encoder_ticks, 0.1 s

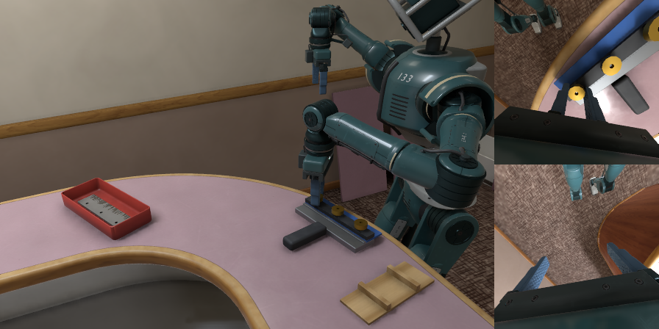R joints 129 52 -95 126 -55 97 -105, 304 -178 177, 0 0 -100, 0 100 0, 110. L joints 81 66 -71 116 -88 101 -155, 398 292 44, 1 -1 -100, 42 91 -1, 28. Torso joints 468. Base. Camera 584 1175 590, -2 -89 -45, -100 5 -5
3517,2637,970,3478,1421,3151,854,110,2970,2801,1242,3373,1044,3196,287,28,468,0,0,2048

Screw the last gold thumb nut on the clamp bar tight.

3517,2637,970,3478,1421,3151,854,110,2969,2801,1244,3372,1044,3197,247,40,468,0,0,2048
